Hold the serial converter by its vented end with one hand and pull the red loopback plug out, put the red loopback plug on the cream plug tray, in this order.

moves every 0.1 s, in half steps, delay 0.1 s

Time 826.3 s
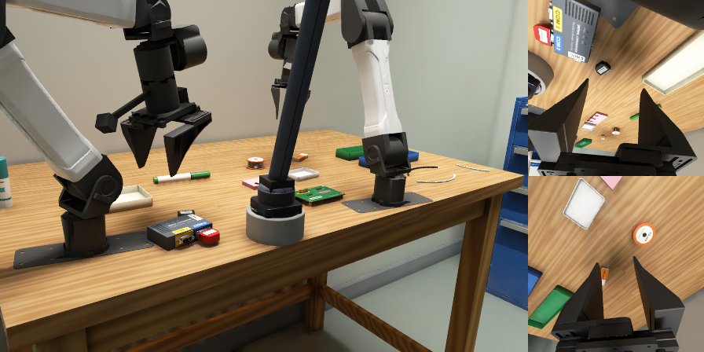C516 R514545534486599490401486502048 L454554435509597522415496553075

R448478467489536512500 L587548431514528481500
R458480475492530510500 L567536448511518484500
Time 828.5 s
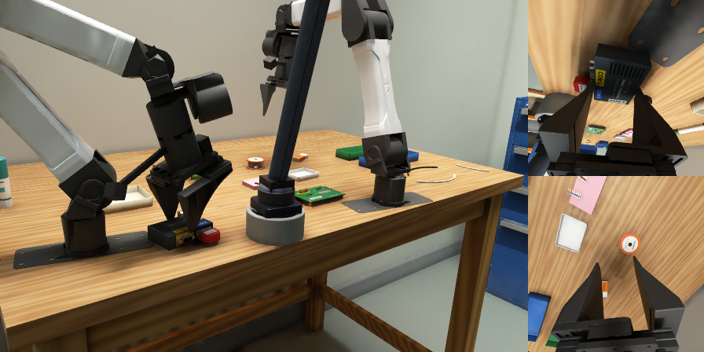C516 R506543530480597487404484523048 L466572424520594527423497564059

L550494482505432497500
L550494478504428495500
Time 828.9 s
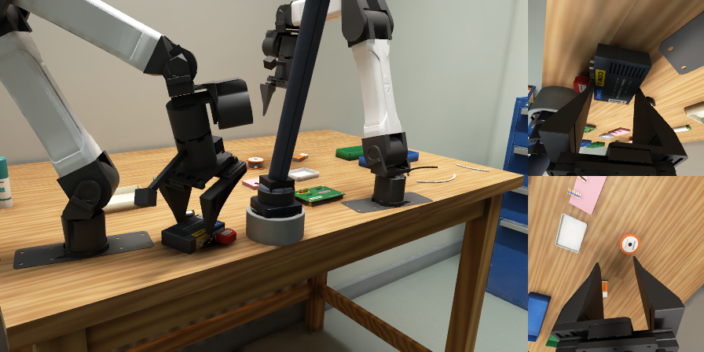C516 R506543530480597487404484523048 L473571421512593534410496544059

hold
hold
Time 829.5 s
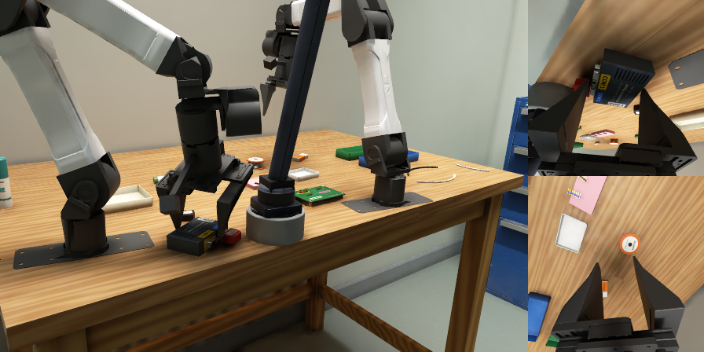C516 R506543530480597487404484523048 L475571418507593536404497528075

L478440450558494483500
L469456455561488485500
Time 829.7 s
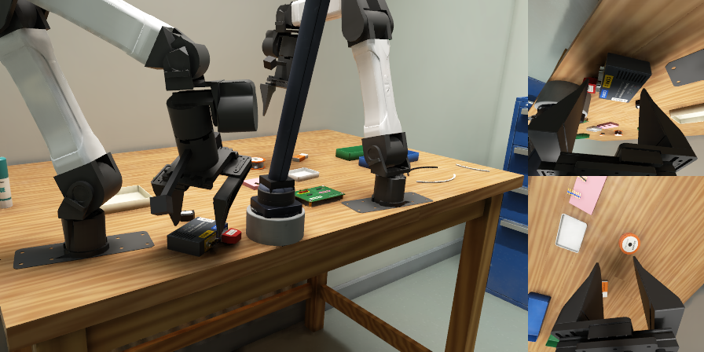C516 R506543530480597487404484523048 L475567413514589543405500532075

L466474476557482485500
L476480503545476486500
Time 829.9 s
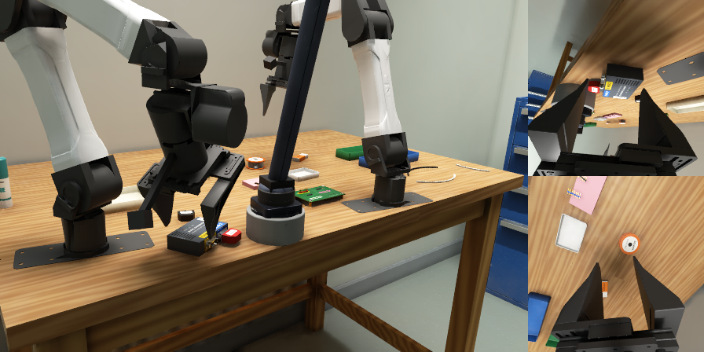C516 R506543530480597487404484523048 L473565407517583553407497536075

L491480515
hold
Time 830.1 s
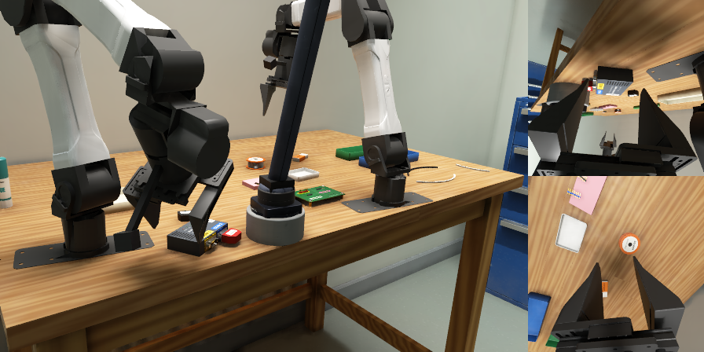C516 R506543530480597487404484523048 L470565406516577562405494532075

hold
L508506516508498495500
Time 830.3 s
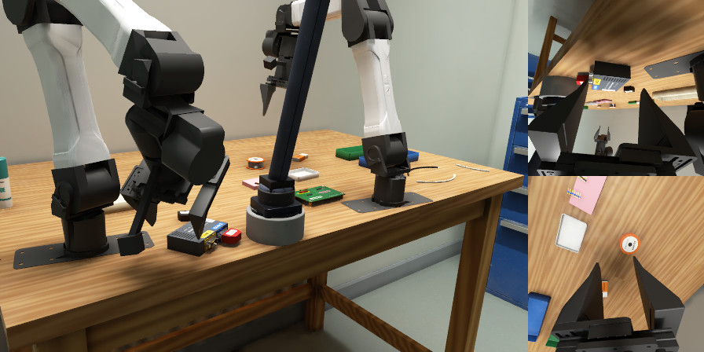C516 R506543530480597487404484523048 L470564407516574565404496528075

L507528522508506502500
L510546527509508504500
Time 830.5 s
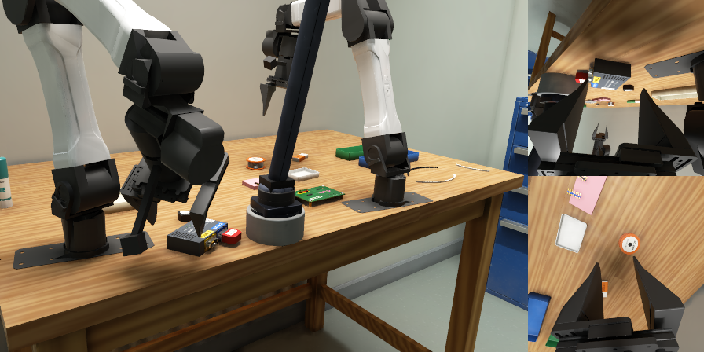C516 R506543530480597487404484523048 L470563408516573566404497527075

L511560529510508505500
L515554524508508502500
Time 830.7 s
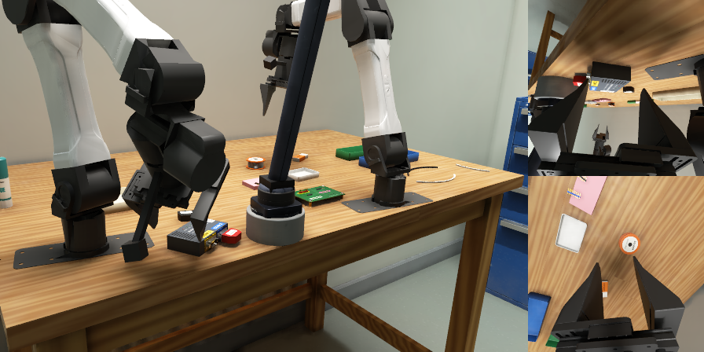C516 R506543529480597487404484523048 L470567411515572568404494528075

L515548516
hold
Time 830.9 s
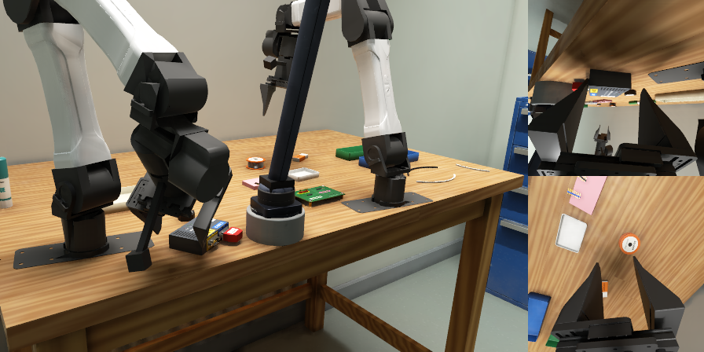C516 R506543530480597487404484523048 L470570412515571569404493528075

hold
hold
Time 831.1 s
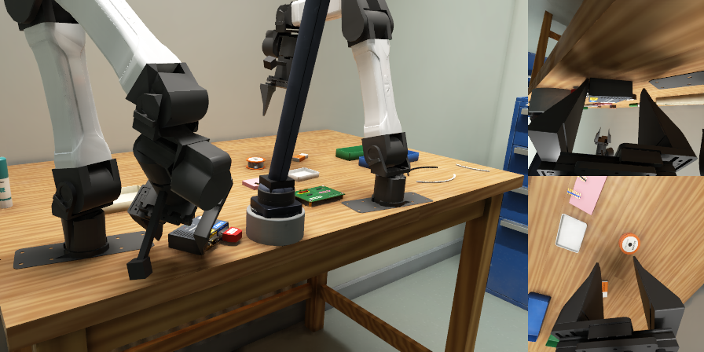C516 R506543529480597487404484523048 L471573412515571568404493528075

L509506504503504498500
hold
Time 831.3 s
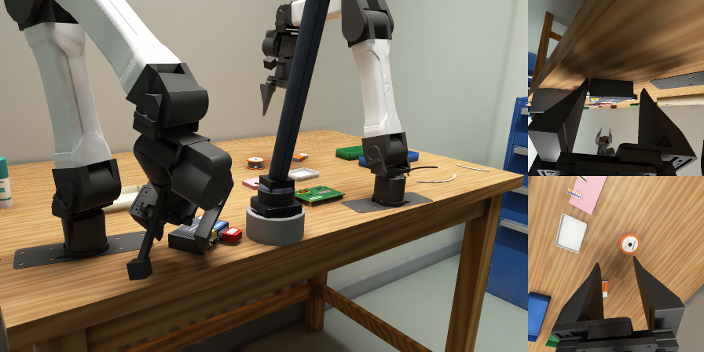C516 R506543529480597487404484523048 L471573412515571569405493529075

L509506504502502496493
L511506507501502494500
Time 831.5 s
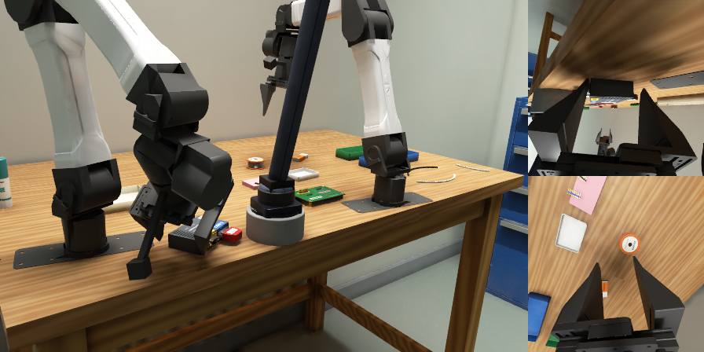C516 R506543529480597487404484523048 L471573412516571569405493529075

L512504511500502493475
hold
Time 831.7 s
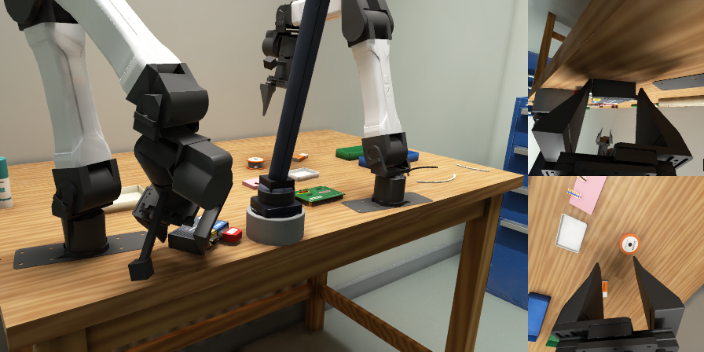C516 R506543529480597487404484523048 L472573412517571568405494530061

hold
L504504510
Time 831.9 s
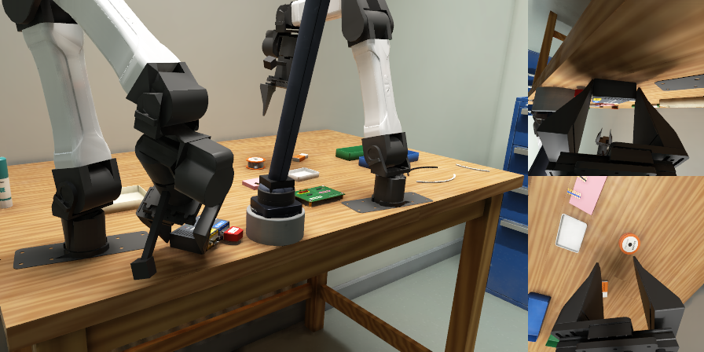C516 R506543529480597487404484523048 L472573413517572568404496529061

R493490493 L503500508
R485492488499506506500 L502476511
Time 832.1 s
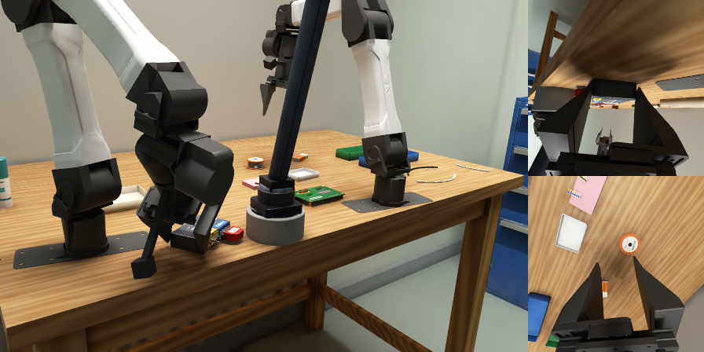C516 R506543529480597487404484523048 L472573413518572568405496530061

R475494483497512507500 L499448517503500498500
R459494476493518507500 L491416539503496498500
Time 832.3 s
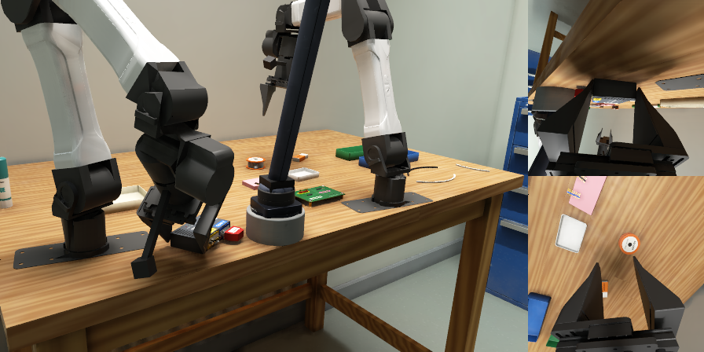C516 R506543529480597487404484524048 L472572413518572568405496530061

R447494469491524508500 L482392566505488497500
R436496467486530509500 L472388598507466496500
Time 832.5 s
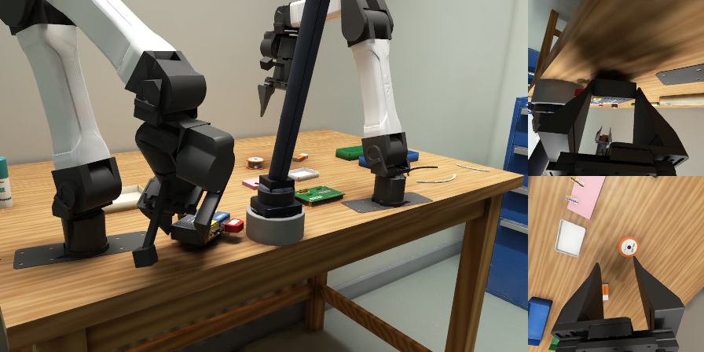C516 R504543528480597486405484527048 L473568414518572567404498528061

R434504466483532506500 L460400624512444500500
R432510467479534504500 L465424638514426503500
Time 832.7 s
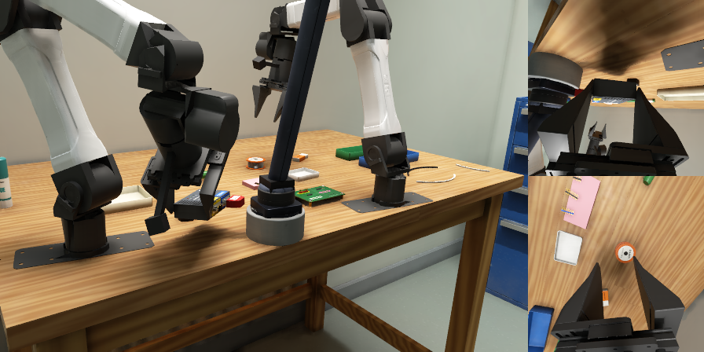C516 R500544526478596484407484533048 L472560421514574566402503517061

R431516470478536502500 L479442643514416500500
R430522468477536501500 L494456648514412496500
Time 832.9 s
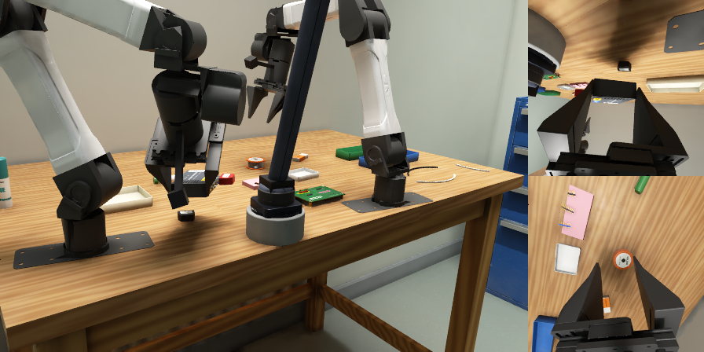C516 R496544524476596483409484540048 L469555430499573568400503495061

R431528466473536498500 L505466650512412493500
R433532465473536498500 L513474655511418488500
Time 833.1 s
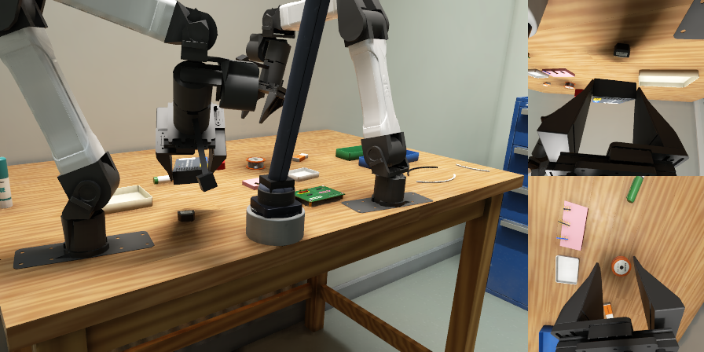C516 R491544521474595481413486547048 L468553440482573566404502471061

R434532463473536498500 L519480661510426486500
R438532461473536498500 L525486664512438485500
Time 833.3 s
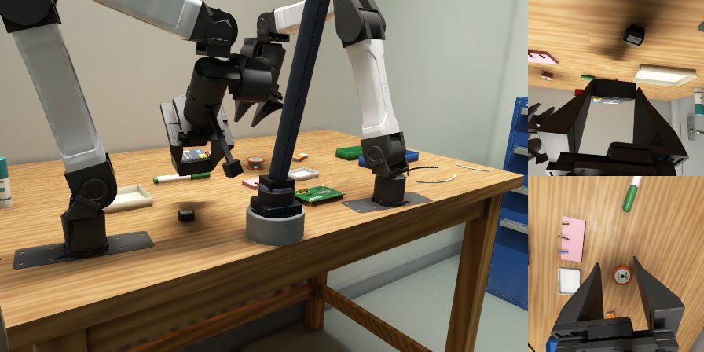C516 R487546519473594478416489553048 L468553451468573561413503450061

R442530461475536497500 L533492664511448488500
R449526461477532498500 L538498661509464492500
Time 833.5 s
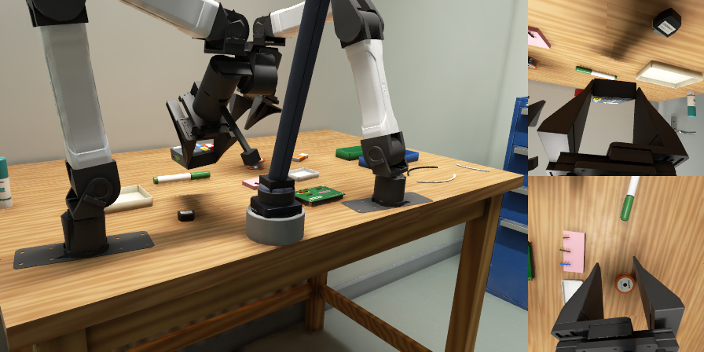C516 R483547516472593475420492560048 L469552462459573555424506436061

R456520464481526500500 L539502655507476496500
R465514470487520501500 L536504631
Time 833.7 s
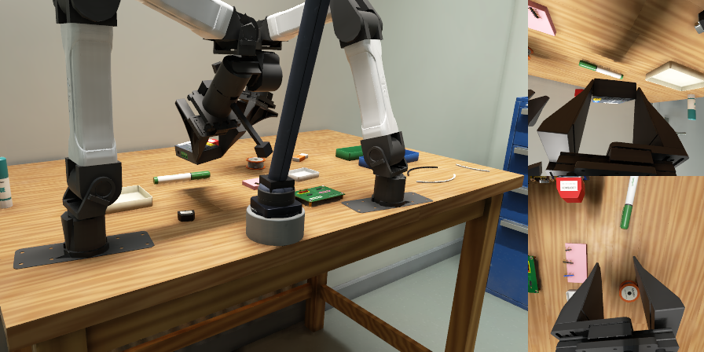C516 R480549513471592473424496565048 L472553474454573551432508428061

R472506478 L529502605
L519498568
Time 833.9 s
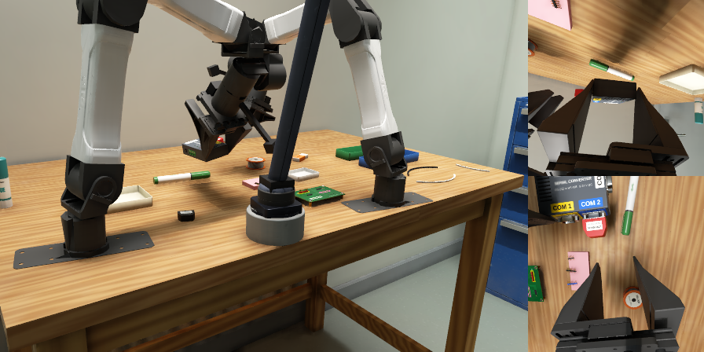C516 R478551511471591471427499569048 L475554485453573549435509425061

L513494539503502501500
hold
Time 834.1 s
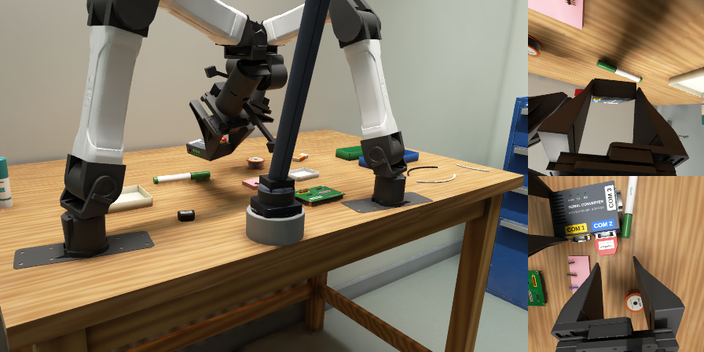C516 R477551511470591471428499570048 L475555488453573549435509425061

R493496493
R496498490499502503500
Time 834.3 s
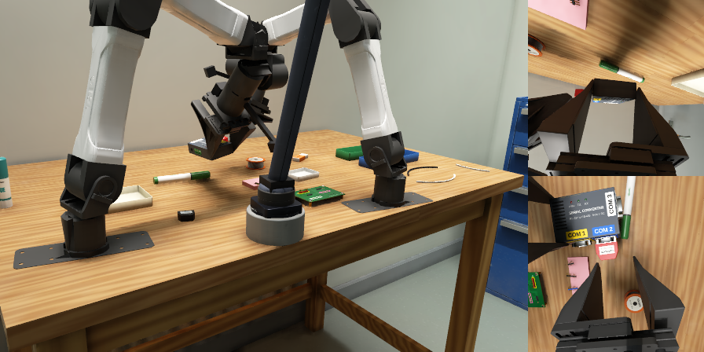C516 R477551511470591471429498570048 L476554489453573550435509425061

R498500485506506498500
R501502478513508494500
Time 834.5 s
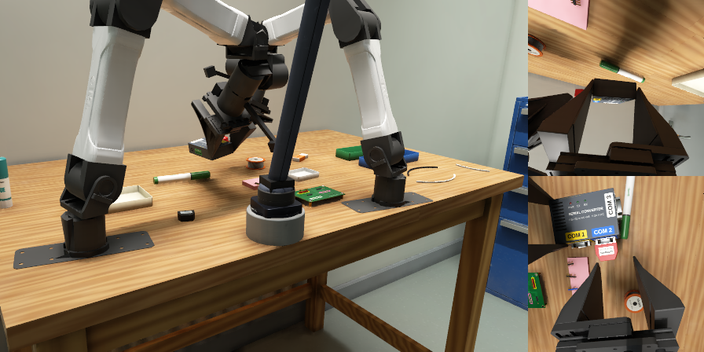C516 R477551511470591471429499571048 L476554489453573550435509425061

R493502471519512493500
R486502474521512492500
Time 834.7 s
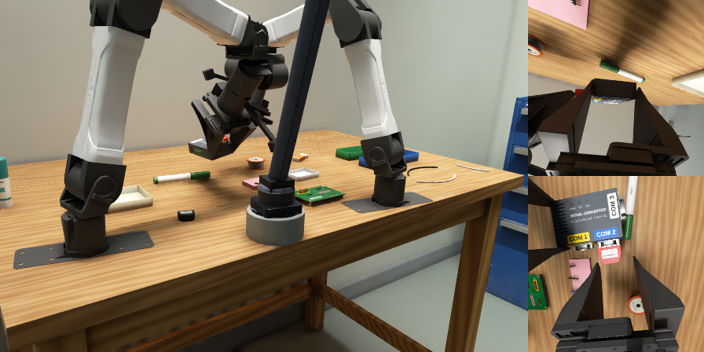C516 R477552509471592472430500571048 L476554489453573550435509425061

R480510480516512492500
R479522490511510491500
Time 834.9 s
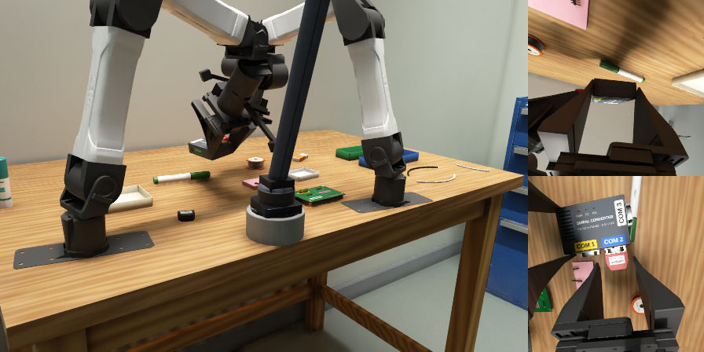C516 R476552505473593476431498572048 L476554489453573550435509425061

R487524499
hold
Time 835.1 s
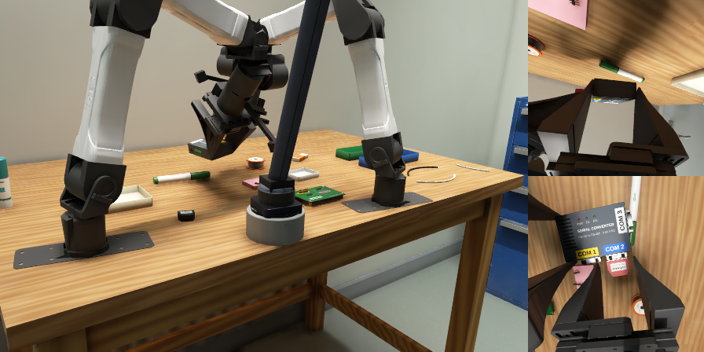C516 R474553504474594479432497573048 L476555489453573549435508425061

hold
hold
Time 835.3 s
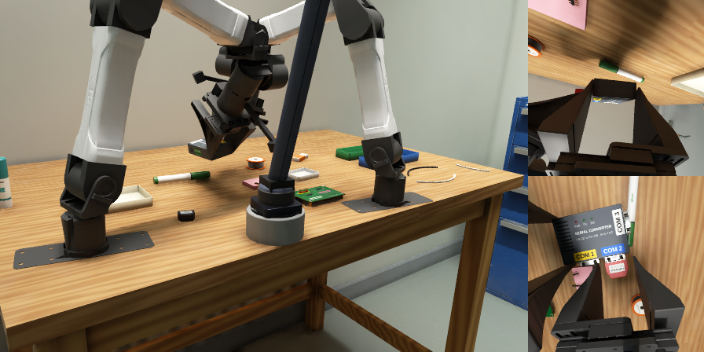C516 R474553505474594480433497574048 L475555489453573549435508425061

R504516502497500495492
R505516504494498494467
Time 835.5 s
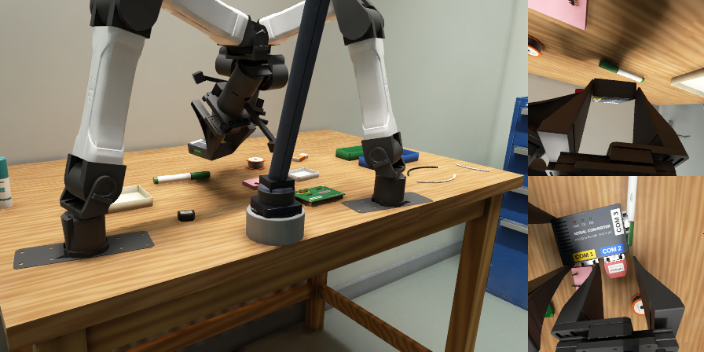C516 R474553505474594480433497574048 L475555489453573549435508425061

hold
R504512502
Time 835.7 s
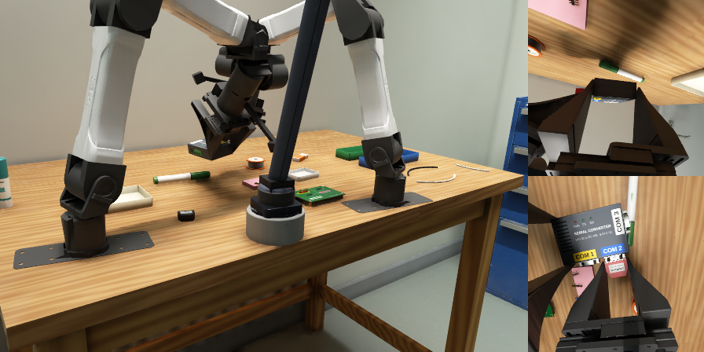C516 R474554505474594480433498574030 L476555488453573549435508425061

R504508502
R506506506497496495500 L498488508504500502500
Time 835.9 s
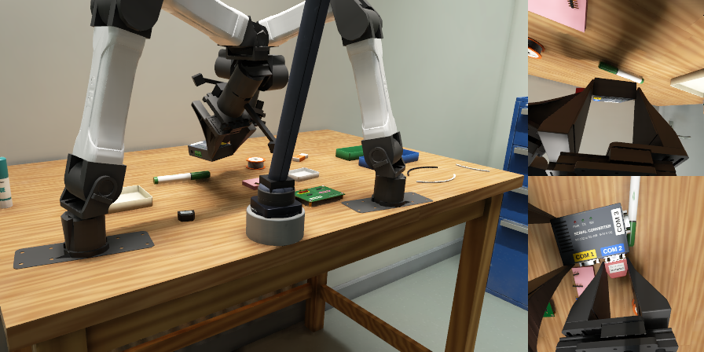C516 R474554505475595479433499574030 L476555488453574549435508425060

R518510517502486489500 L474498481490498514500
R534514531507474481500 L446508452474496523500
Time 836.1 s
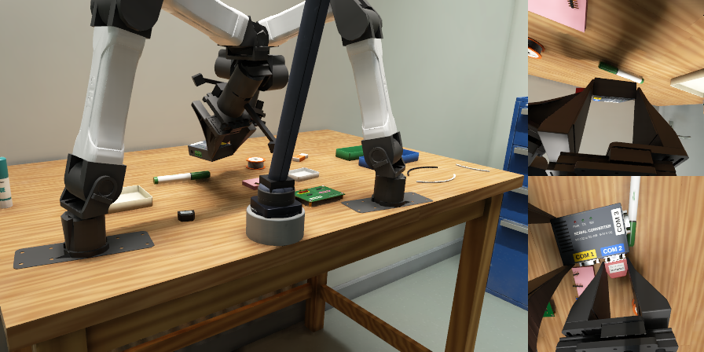C516 R474554505476595478432499574030 L476555488453573549434508425060

R541516538509466477500 L433510438469496529500
R547518541509470477500 L426512431465496531500
